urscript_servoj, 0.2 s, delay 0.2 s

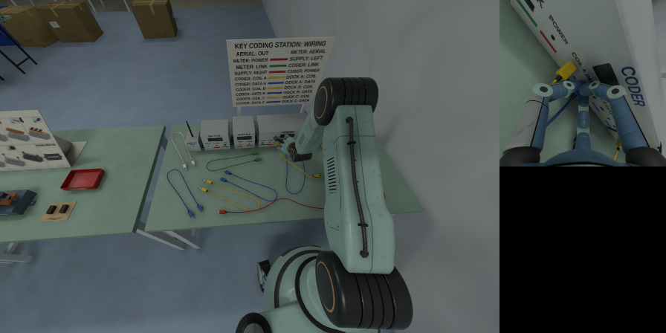R joints 13 54 108 -11 -39 67, 628 -122 52, 78 -7 -62, 21 -91 37, 4, tips 0 -13 145, 2 1 139, -13 9 146. Torso joints 307. Base. Head -11 56. Camera 40 196 768, 54 -11 -83, -19 -98 0
servoj([0.2226, 0.9386, 1.8789, -0.1846, -0.6783, 1.1660])
rq_move(248)
set_thumb([0.000, -0.013, 0.145])
set_index([0.002, 0.001, 0.139])
set_middle([-0.013, 0.009, 0.146])
set_torso([0.307])
set_base([0.000, 0.000, 0.0000])
set_head([-0.1962, 0.9829])

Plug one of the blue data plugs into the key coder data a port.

servoj([0.2223, 0.9392, 1.8809, -0.1826, -0.6798, 1.1646])
rq_move(255)
set_thumb([0.000, -0.006, 0.142])
set_index([-0.001, -0.001, 0.137])
set_middle([-0.004, 0.002, 0.141])
set_base([0.000, 0.000, 0.0001])
